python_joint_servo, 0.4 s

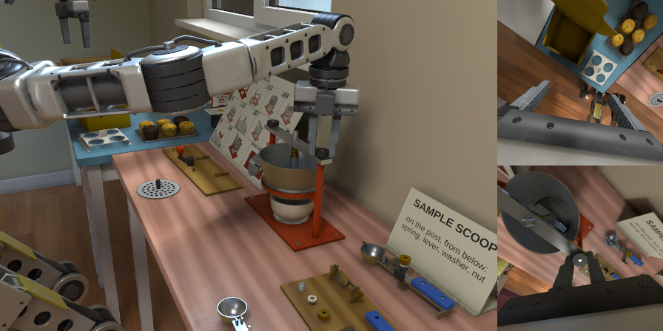R joints 107 58 -100 57 -85 99 141, 501 -490 199, 0 0 -100, 62 -78 0, 25. L joints -13 119 26 93 119 -99 24, 380 420 299, 0 0 -100, 16 -99 0, 110. Torso joints 295. Base. Camera -92 -1003 494, 58 71 -39, 78 -63 1
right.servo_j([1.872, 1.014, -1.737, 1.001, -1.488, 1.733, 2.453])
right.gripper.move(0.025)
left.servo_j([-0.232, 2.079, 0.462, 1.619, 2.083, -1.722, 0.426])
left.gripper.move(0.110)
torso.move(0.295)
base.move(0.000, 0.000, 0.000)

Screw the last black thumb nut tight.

right.servo_j([1.871, 1.012, -1.733, 0.997, -1.489, 1.736, 2.651])
right.gripper.move(0.039)
